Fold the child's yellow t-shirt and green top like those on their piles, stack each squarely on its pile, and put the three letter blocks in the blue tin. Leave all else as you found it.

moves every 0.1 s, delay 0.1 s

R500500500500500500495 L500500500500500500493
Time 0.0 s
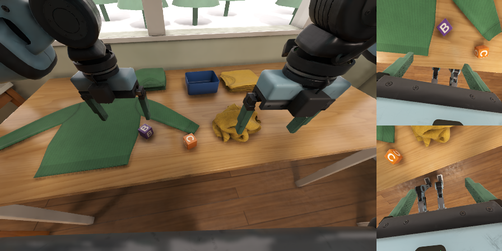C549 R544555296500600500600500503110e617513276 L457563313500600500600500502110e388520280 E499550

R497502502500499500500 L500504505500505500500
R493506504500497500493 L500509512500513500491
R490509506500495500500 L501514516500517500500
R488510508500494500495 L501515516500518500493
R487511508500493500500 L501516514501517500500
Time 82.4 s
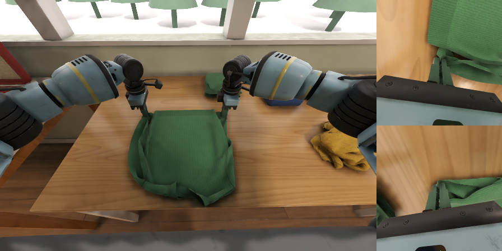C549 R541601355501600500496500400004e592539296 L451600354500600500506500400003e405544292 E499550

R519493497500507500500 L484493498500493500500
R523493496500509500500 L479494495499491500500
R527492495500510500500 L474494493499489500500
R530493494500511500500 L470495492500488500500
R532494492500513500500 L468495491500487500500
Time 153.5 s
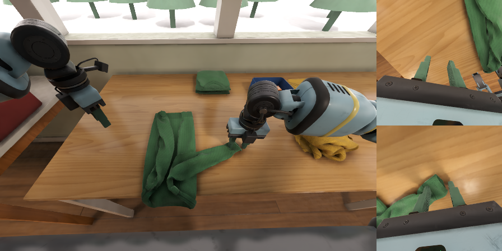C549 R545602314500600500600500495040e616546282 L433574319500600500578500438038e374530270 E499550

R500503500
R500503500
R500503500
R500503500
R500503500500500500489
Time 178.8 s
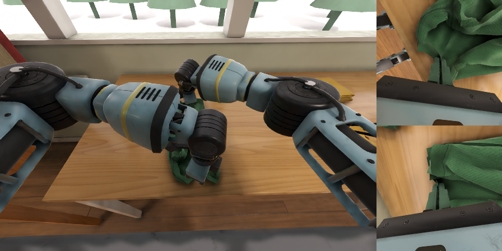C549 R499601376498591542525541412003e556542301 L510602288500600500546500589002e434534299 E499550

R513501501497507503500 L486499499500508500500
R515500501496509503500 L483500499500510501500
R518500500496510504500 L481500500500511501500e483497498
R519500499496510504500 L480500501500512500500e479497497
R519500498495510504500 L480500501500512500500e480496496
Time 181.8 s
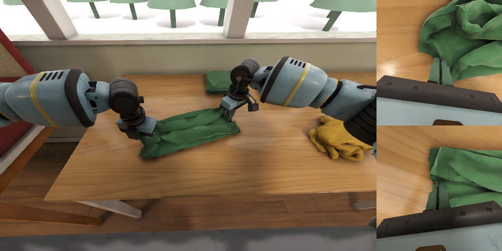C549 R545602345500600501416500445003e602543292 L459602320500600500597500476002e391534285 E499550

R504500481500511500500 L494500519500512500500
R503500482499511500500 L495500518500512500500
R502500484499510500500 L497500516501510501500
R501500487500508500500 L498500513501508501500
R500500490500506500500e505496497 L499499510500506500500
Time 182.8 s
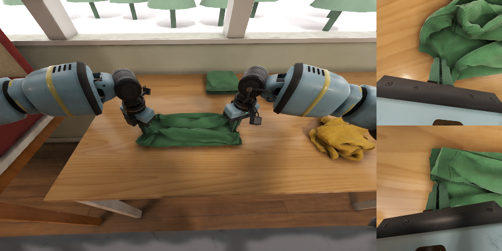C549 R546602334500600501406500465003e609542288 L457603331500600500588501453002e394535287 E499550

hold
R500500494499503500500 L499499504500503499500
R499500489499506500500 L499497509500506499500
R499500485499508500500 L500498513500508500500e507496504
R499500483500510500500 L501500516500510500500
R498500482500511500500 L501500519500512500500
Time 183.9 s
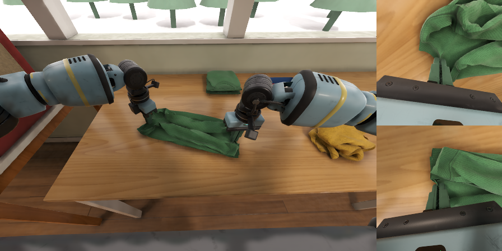C549 R543602319500600500400500496003e614543285 L458602346500600501568501427002e404536292 E499550

R492500482500511500500 L506500518505512500500
R491500482499511500500 L507500518505511501500
R490500483499511500500 L508500517505511501500
R490500483500511500500e496496503 L509500517505512501500
R489500483500511500500e494497504 L510500517505512502500
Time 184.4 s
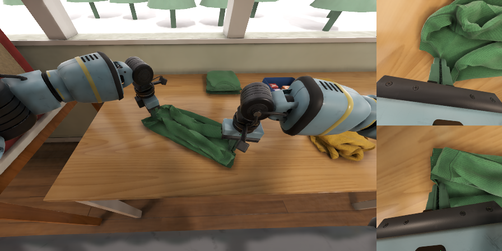C549 R539602309499600500401499517003e613542285 L462602355500600509550508414002e410537295 E499550

R488500484500511500500 L510500516505512502500
R487500485499511500500 L511500515505512502500
R486500486499511500500 L512500515505512502500e514499504
R486500486500511500500 L513500514505512502500e515497504
R486500487500511500500 L513499514505511502500
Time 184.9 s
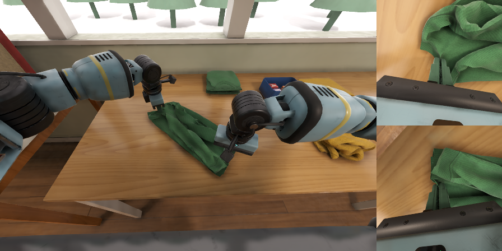C549 R532601301500600500407500538003e608543288 L469602364500598518528518406002e419537297 E499550

R485500488500511500500 L514499513505511503500
R484501488500511500500 L515501512505512503500
R483500489500511500500 L515500511505512503500
R483500490500511500500 L515500510505511503500
R483500490500511500500 L516500510505511504500
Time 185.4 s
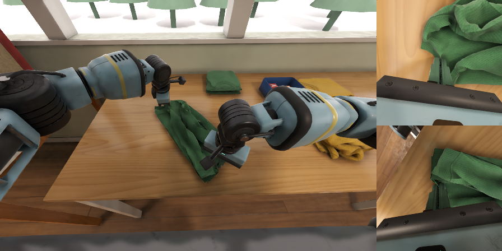C549 R523602294499600500418499557003e600544293 L477602370500596527506527404002e427538298 E499550

R482500491499511500500 L516500509504511504500
R481500492499511500500 L517500508504511504500
R481500493500511500500 L518500507505511504500
R481500494500511500500 L518500506505512504500
R481500495500511500500e480497507 L517499506505511504500
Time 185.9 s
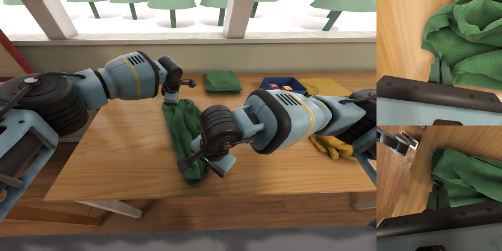C549 R513602290500600500431500573003e589546297 L486602375499594535483534408002e436539299 E499550

R482500496500510500500e481497506 L517500505504510504500
R484500497500509500500 L515500504504509504500
R486500498500508500500 L513500502503508504500
R489500499500506500500 L510500501503506503500
R494500499500503500500 L506500501502503502500
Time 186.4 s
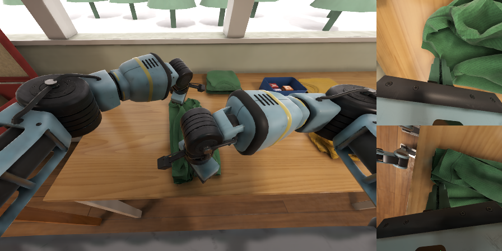C549 R504601288500600500445500584003e581545299 L494601377499591541465538415002e442540299 E499550

hold
L500500500
R500500500
hold
R500500500500500500521 L500500500499500500522
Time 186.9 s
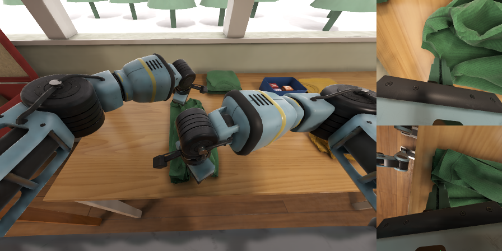C549 R503601288500600500446500584003e580545300 L495601377498591542463539416002e443540299 E499550

hold
hold
hold
hold
hold
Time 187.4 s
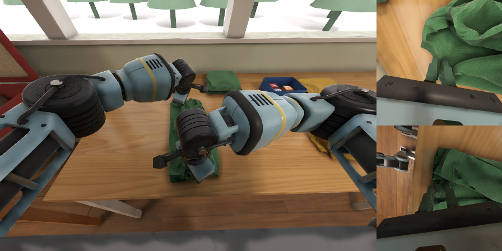C549 R503601288500600500446500584024e580545300 L495601377498591542463538415023e443540299 E499550

hold
hold
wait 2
R500491501500500500503 L500492497500500499500e495491500
R500482501 L499484495499499498503
R500479501 L499479494498498499500
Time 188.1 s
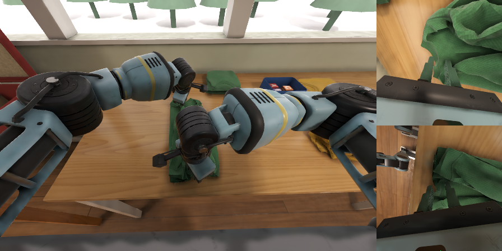C549 R503598288500600500446500584027e580543300 L495598376499591541464538415027e441537299 E499550

R501481501 L499482493497497499500
R502481502 L498483493497497498500
R504482503500500500505 L497486492497497498505
R506482505 L495486493496497499500
R511483506500501500500 L491486493495496499500
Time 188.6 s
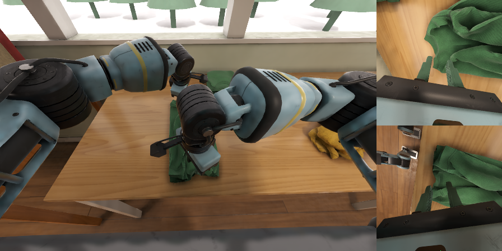C549 R505588290500600500446500584032e582537299 L494589372499593536470534411032e438532299 E499550

R516483508 L486487492495495498500
R520483509500501500505 L482488492494494498504
R524483511500502500500 L478489492493494499500
R528484514500502500500 L475489492492494499503e485492498
R532484515500502500500 L471490492492493498500e482491498
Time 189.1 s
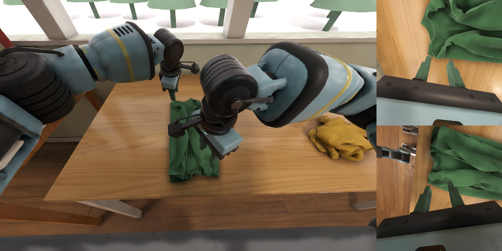C549 R515579295500600500449500586037e591534297 L485583368499597526480525405039e432529298 E499550

R535484516500503500505 L467490492491492498500
R539485518500503500500 L465491491490492498500
R542486520500503500500 L463492491490491499505
R545486521500503500500 L460494492490491499500
R543487520500503500500 L462494492490491498500
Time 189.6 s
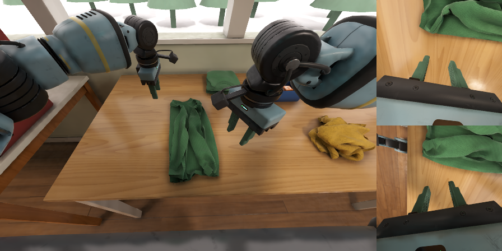C549 R539570306499600500454499589042e612532285 L463578363500600507497507400044e419527296 E499550

R527493512500502499500 L475497495493494499500
R509498504500501499503
hold
hold
L500500499
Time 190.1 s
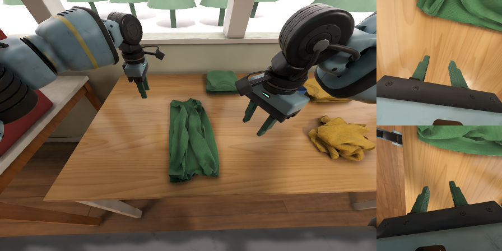C549 R546568309499600500456500590045e617532282 L457577362500600501503501400044e416527295 E499550

hold
hold
hold
hold
R498500500500499501500e501496499
R496501500499498502500 Le501498501
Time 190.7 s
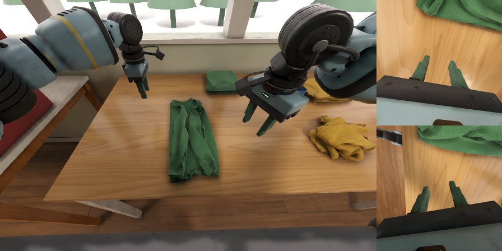C549 R545568309499600500455499589045e617531282 L457577361500600501503501400044e416527295 E499550

R493501499498497504500
R490501499497496506500
R487501498497495507500
R484500498497494509500e499501501
R481500498496493510500e499498501
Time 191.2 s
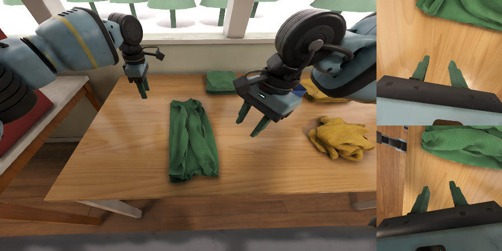C549 R539569308488599494448498585045e616532282 L457577362500600501502501400044e416527295 E499550

R478498499496493512500e498501502
R475497499497492514500e498502502
R473496499497492516500e498504502
R471493500497492518500e498504502
R470490502497492520500e498504502
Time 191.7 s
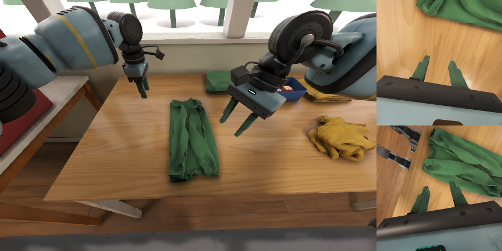C549 R527567307466593485438490578045e615533283 L457577362500600501502501400044e416527295 E499550

R468488503498492522500e498504502
R467485506500494523500e498505502
R467481509501496524500e498506502
R467478513502497526500e495506504
R469475518504499526500e495506504
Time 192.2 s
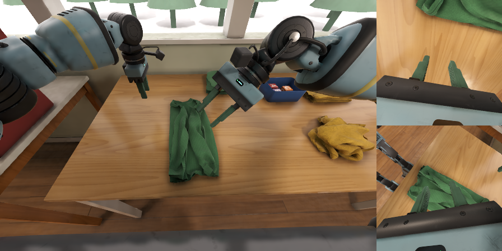C549 R507557312429567478440460570045e612535286 L457577362500600501502501400044e416527295 E499550

R472473524505502526500e496506503
R475470530506505527500e496506503
R479470536507508527500e496507503
R484471542508512525500e496508503
R490472549509516523500e494508504
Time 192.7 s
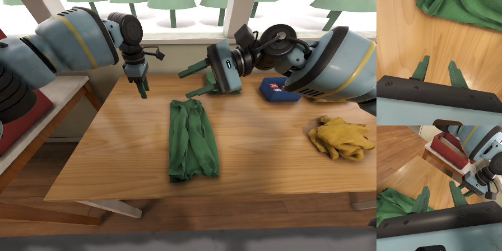C549 R494541329404527494476430567045e609538288 L457577362500600501502501400044e416527295 E499550

R497475554510519521500e494508504
R503479558510522518500e495507503
R507484556508523515500e495507503
R507486545507520512500e492505505
R504490534505516508500e493503504
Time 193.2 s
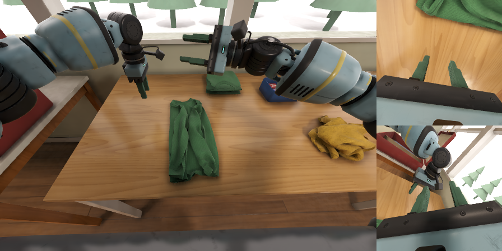C549 R495530358405495532523419554045e606542290 L457577362500600501502501400044e416527295 E499550

R503493527504513505500e493501504
R502498525502513503500e493501504
R503502525501513501500e493499504
R503508524500513498500
R503512523498512496500
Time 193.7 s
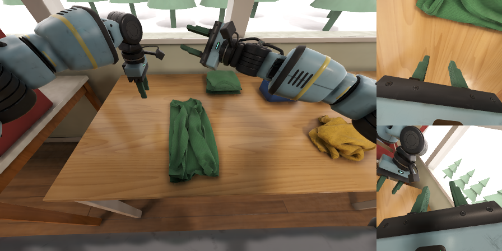C549 R497529371415489552537419544045e603542292 L457577361500600501502501400044e416526295 E499550

R503516521497511494500e493501503
R503521519496510491500e493500503
R501526515495508490500e491502504
R500528511494506489500e493501503
R499530508492505487500e491500504
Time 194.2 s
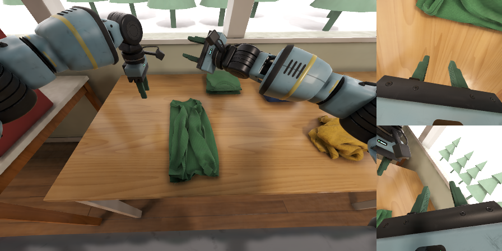C549 R498542381426508567532416544045e597543294 L457577362500600501502501400044e416527295 E499550

R499533505491504483500e491495504
R500535503489503479500e488489505
R503535500488502476500e487485505
R506531496487500475500e487482504
R508528490487498475500
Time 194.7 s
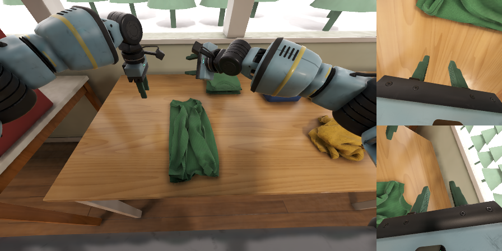C549 R498559383439544566505419558045e592538296 L457577361500600501502501400044e416526295 E499550

R509524485487497476500
R510521481486495477500
R511517478486493478500e486481502
R511513476486492480500e487480501
R511508474486491482500e487482501 Le499499500
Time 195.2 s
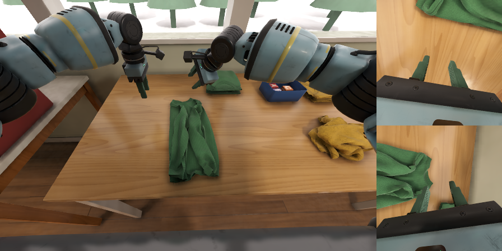C549 R504572372463583542464445575045e584528298 L457577362500600501502501400044e416527295 E499550

R511506474485491484500e488484499
R513502477486493486500
R516500482487499489500
R519499490488506492500
R523501498490512494500e497504501
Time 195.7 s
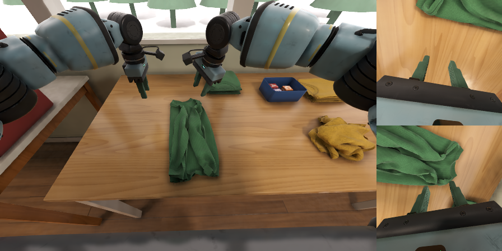C549 R513573361483597517450476583045e579522298 L457577362500600501502501400044e416527295 E499550

R526502503491517495500e498508502
R527503504492519495500e498508502 Le500496500
R524503504493519496500e498507502
R522503502494517496500e499507502
R520504501494515496500e499507501
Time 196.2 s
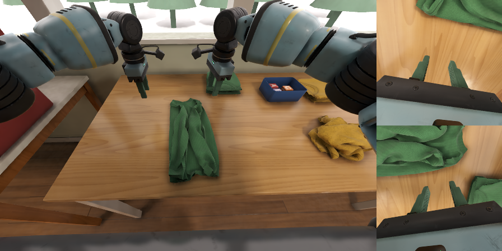C549 R525574362494600507476491597045e578525299 L457577361500600501502501400044e416526295 E499550

R516502501496513497500e500503501
R513503500496510497500e500503501
R510501499497507498500e499504501 Le500500500
R506501499498505499500
R503500500499503499500
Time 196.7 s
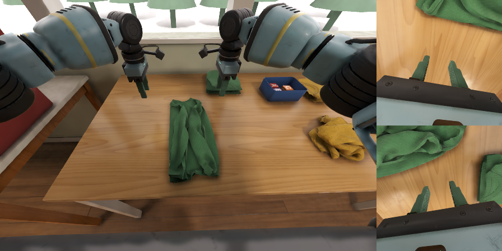C549 R533575362499600500496500600045e578527299 L457576361500600501502501400044e416526295 E499550

R502500500
hold
hold
B504499500
B517498501
B532496501
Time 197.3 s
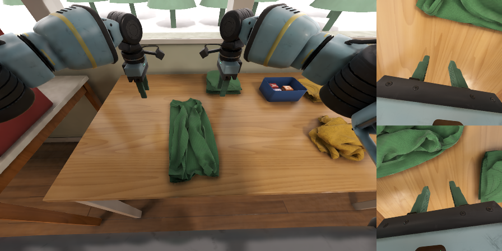C549 R533575362500600500497500600045e578528302 L457576362500600501502501400044e416526297 E499550

B540495501
B537495501
B523497501
hold
hold
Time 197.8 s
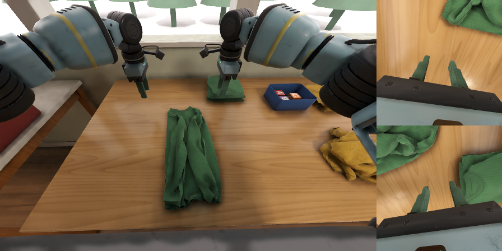C549 R533576362500600499497501600045e578527298 L457577361500600500503500400044e416525294 E499550

hold
hold
hold
hold
hold
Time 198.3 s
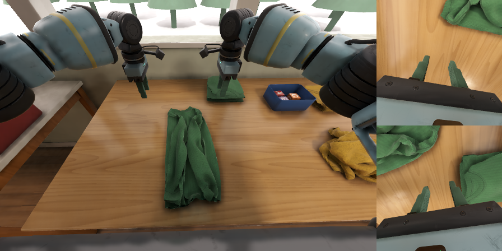C549 R533575362500600500497500600045e578527299 L457577361500600501503501400044e416526295 E499550

hold
hold
R485508499500499500503 L516507500500499500503
R471515498500499500505 L531513499500499500505
R467518498500499500500 L535516498500499500500
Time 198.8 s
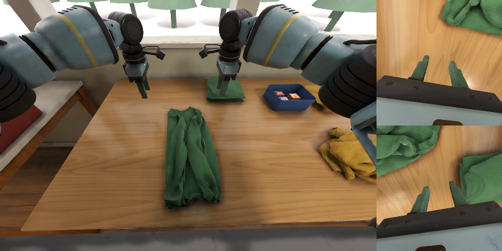C549 R529577362500600500496500600050e574529300 L462578361500600501503501400049e421527297 E499550

R470518498500499500503 L531516498
R473517498500499500500 L528515499500499500500
R478517498500499500503 L524515499499499500505
R483517499 L518515499500499500500
R488516499 L513515500e509505501
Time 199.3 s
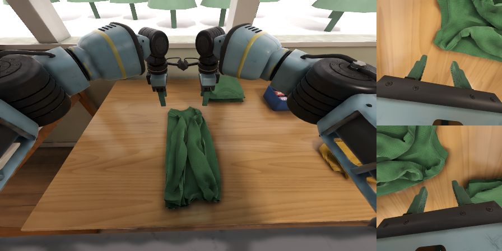C549 R514587361500600500495500600056e563535301 L477587360500600500505500400054e431532299 E499550

R492516499 L509516500e508504501
R494516499 L506515500
R495516499 L504515499
R497515499500499500500 L503515499
R498514500 L502515500
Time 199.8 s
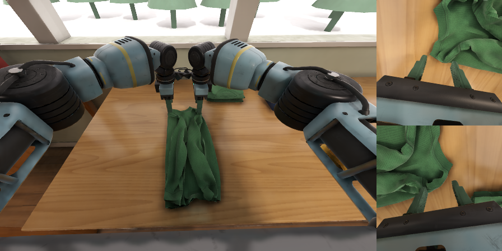C549 R510596360500600500495500600056e561539301 L481596360500600500505500400054e434536299 E499550

R499514500e499504500 L501514500
R500509500 L501509500
L500503500
hold
hold
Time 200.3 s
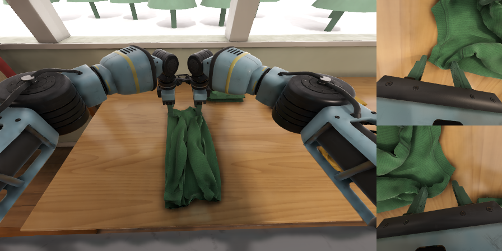C549 R510600360500600500494500600056e560540301 L481600360500600500505500400054e434538299 E499550

hold
R500501500 L500501500
R500503500 L500503500
R500504500 L500504500
R499504500 L500503500
R500503500 L500503500
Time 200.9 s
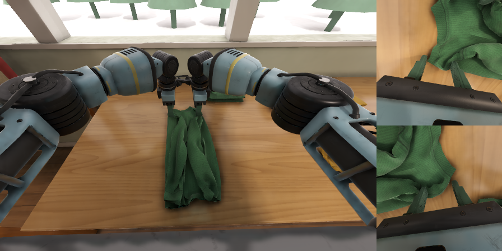C549 R510601360500600500494500600056e560541301 L481601360500600500505500400054e434539299 E499550

R500503500 L500503500
R500503501 L500503500
L500503500
R500502500 L500504500
R500502500500500500491 L500504500500500500490
